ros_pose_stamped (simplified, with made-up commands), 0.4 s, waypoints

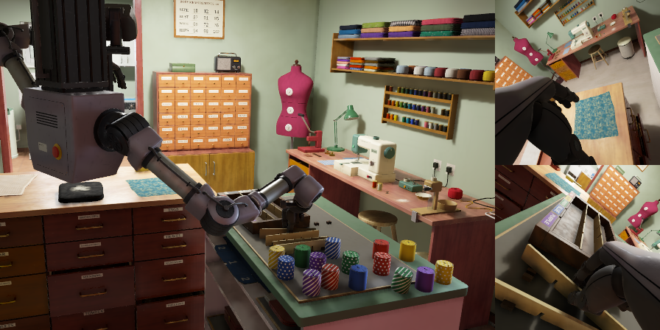R 515 -463 939, 4 7 -100, 57 81 8, 0, tips 15 41 124, 21 55 125, 5 53 126, -11 40 65, -27 37 59. L 416 414 1378, 0 0 -100, -100 0 0, 96, tips 15 12 123, 26 -105 124, 5 -106 125, -16 -106 122, -40 -102 103. Base. Camera -741 -1307 1545, 75 62 -24, 64 -77 3
right_pose: {position: {x: 0.5149, y: -0.4632, z: 0.9392}, orientation: {x: 0.302, y: 0.952, z: 0.041, w: 0.010}}
right_gripper: {position: 0.0000}
right_thumb: {thumb_x: 0.0150, thumb_y: 0.0410, thumb_z: 0.1242}
right_index: {index_x: 0.0212, index_y: 0.0553, index_z: 0.1252}
right_middle: {middle_x: 0.0050, middle_y: 0.0529, middle_z: 0.1256}
right_ring: {ring_x: -0.0113, ring_y: 0.0401, ring_z: 0.0647}
right_little: {little_x: -0.0270, little_y: 0.0373, little_z: 0.0585}
left_pose: {position: {x: 0.4158, y: 0.4140, z: 1.3779}, orientation: {x: -0.707, y: 0.707, z: 0.000, w: 0.000}}
left_gripper: {position: 0.0960}
left_thumb: {thumb_x: 0.0150, thumb_y: 0.0120, thumb_z: 0.1231}
left_index: {index_x: 0.0259, index_y: -0.1054, index_z: 0.1244}
left_middle: {middle_x: 0.0050, middle_y: -0.1062, middle_z: 0.1253}
left_ring: {ring_x: -0.0161, ring_y: -0.1063, ring_z: 0.1217}
left_little: {little_x: -0.0397, little_y: -0.1020, little_z: 0.1032}
base: {forward: 0.0000, left: 0.0000, turn_left: 0.000}

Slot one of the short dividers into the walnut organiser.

right_pose: {position: {x: 0.5160, y: -0.4611, z: 0.9689}, orientation: {x: 0.297, y: 0.954, z: 0.039, w: 0.013}}
right_thumb: {thumb_x: 0.0200, thumb_y: 0.0766, thumb_z: 0.1045}
right_index: {index_x: 0.0202, index_y: 0.0383, index_z: 0.1172}
right_middle: {middle_x: 0.0050, middle_y: 0.0354, middle_z: 0.1148}
right_ring: {ring_x: -0.0114, ring_y: 0.0401, ring_z: 0.0604}
right_little: {little_x: -0.0270, little_y: 0.0373, little_z: 0.0546}
base: {forward: 0.0001, left: 0.0001, turn_left: 0.000}
